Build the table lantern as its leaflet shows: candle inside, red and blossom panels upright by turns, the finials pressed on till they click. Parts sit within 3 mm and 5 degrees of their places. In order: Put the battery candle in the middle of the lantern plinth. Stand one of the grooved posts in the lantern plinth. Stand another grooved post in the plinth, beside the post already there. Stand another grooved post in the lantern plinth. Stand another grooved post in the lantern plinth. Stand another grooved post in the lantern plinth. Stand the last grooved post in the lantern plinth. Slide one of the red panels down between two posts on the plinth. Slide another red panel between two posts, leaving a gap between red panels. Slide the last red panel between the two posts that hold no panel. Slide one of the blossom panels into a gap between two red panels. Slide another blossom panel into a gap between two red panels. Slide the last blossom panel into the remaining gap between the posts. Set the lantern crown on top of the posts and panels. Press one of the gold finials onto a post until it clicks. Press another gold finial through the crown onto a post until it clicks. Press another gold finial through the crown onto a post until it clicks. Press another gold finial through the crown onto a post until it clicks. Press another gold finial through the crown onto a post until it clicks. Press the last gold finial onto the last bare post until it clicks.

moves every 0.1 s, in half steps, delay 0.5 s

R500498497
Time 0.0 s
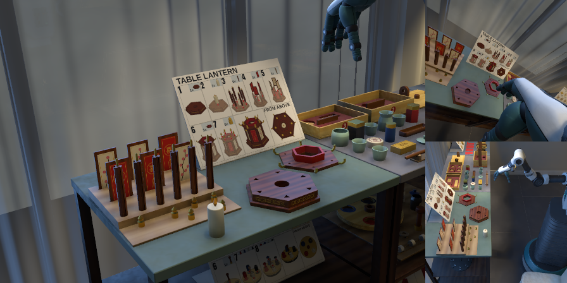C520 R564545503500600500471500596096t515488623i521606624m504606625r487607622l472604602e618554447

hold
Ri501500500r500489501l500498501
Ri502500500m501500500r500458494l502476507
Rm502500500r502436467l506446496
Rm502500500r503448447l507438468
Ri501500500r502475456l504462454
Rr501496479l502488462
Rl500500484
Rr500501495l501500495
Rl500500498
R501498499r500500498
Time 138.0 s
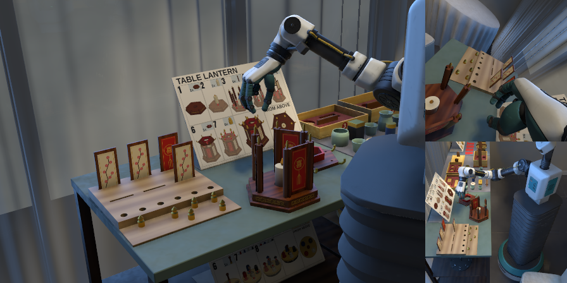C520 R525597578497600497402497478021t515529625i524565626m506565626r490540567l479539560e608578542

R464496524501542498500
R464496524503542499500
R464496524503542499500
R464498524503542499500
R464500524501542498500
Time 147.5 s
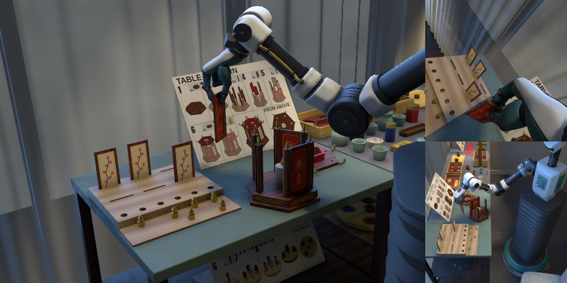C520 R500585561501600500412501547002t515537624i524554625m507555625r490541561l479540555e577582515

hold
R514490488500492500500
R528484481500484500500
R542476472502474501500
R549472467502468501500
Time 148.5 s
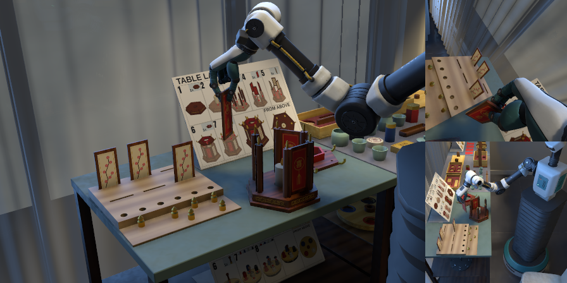C520 R507581557500600501407500536002t515537624i524554625m507555625r490541561l479540555e585583520

R527498478497482500500
R513504487497490500500
hold
hold
hold
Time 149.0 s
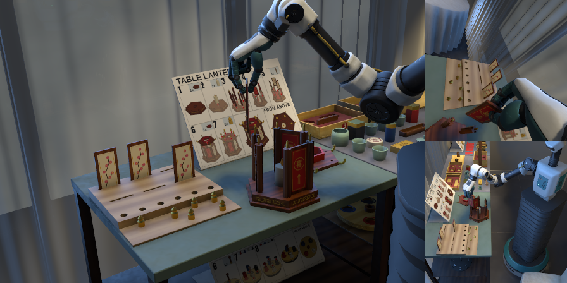C520 R521574548499600503400499503002t515537624i524554625m507555625r490541561l479540555e604577534

hold
hold
hold
R498498499
hold
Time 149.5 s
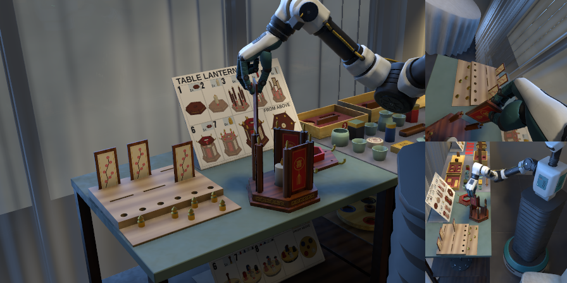C520 R522575546499600501400499499002t515537624i524554625m507555625r490541561l479540555e608576536

hold
hold
R504506495
R505516494
R505524494
R501522496
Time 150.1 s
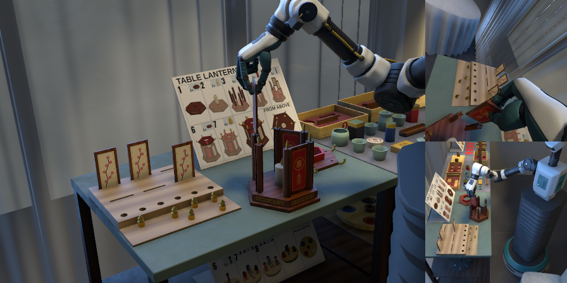C520 R522575546499600501400499499002t515537624i524554625m507555625r490541561l479540555e608576536

R500512497
R500504497
hold
hold
hold
R500502497
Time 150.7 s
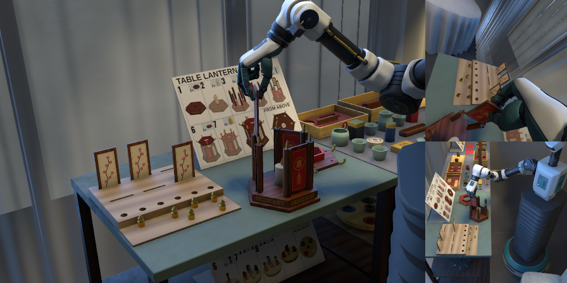C520 R523580546499600501400499499002t515537624i524554625m507555625r490541561l479540555e611578535

R500506497
hold
R500500497
hold
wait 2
R501516496
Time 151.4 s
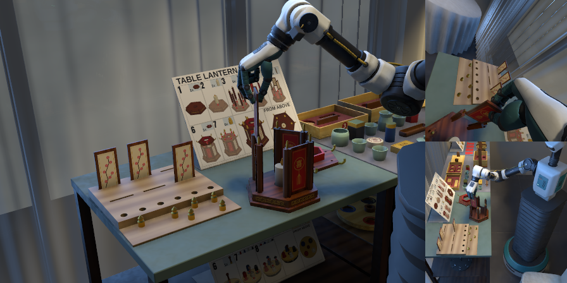C520 R523581546499600501400499499002t515537624i524554625m507555625r490541561l479540555e612578535

R501538496
R501564496
R500574497
R500580497
R500578497
R500576497
R500572497502498501500
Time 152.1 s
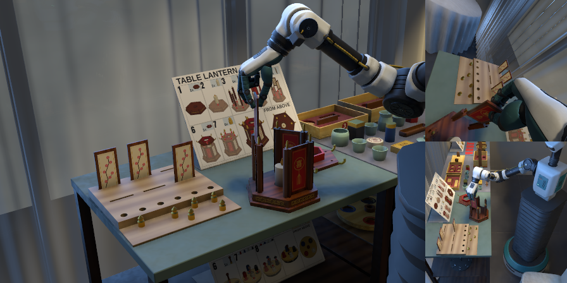C520 R523586546499600501400499499002t515537624i524554625m507555625r490541561l479540555e614581533

R500558497
R501538498
R501516498
hold
hold
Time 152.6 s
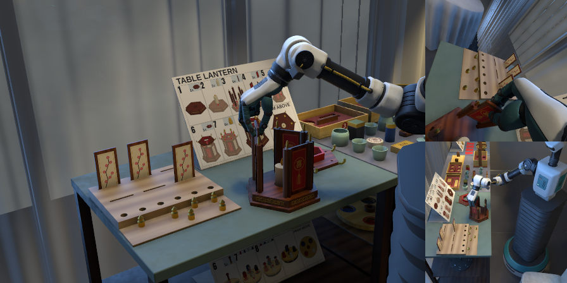C520 R523606546499600501400499499002t515537624i524554625m507555625r490541561l479540555e618589525

Rt501503500i500499500m500499500
Rt500499500i500499500m500499500
Rt500498500i500502500m500502500
Rt500496500i500505500m500504500
Rt500492499i501508499m500510499r500500501l500500501
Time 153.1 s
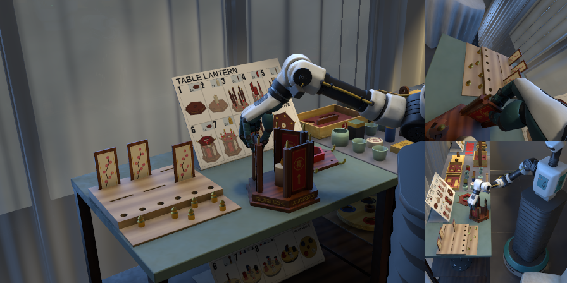C520 R523613546498600502400498498002t515537624i524554625m507555625r490541561l479540555e619591523

Rt500494500i500509500m500508500r500500502l500499503
Ri499506500l500498504
Rr500500502l501499504
R500500497498500499500r500500502l501500504
Rr500500502
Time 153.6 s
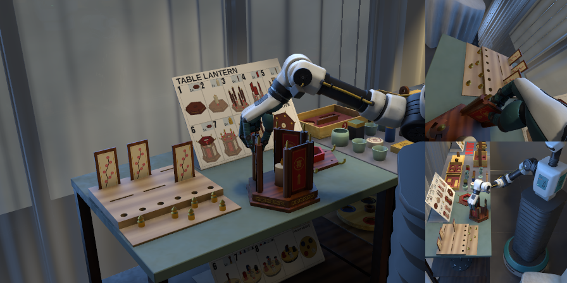C520 R523613546498600502400498498008t515534624i524557626m507557625r490541561l479540555e619591523

R500492497r500500502l500500503
R500474497l500500503
R498452499
R498436499l500500499
R493434499500504500500
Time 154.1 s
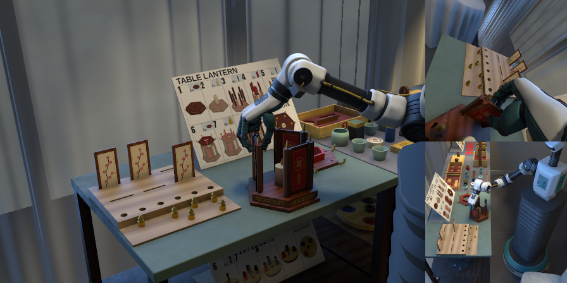C520 R523613546498600502400498498020t515529624i524564625m507564625r490541564l479539559e619591523

R483438502500510500500
R465458509500520500500l500500499
R449490516500530500500
R437514519498536499500
R433522521500538500500
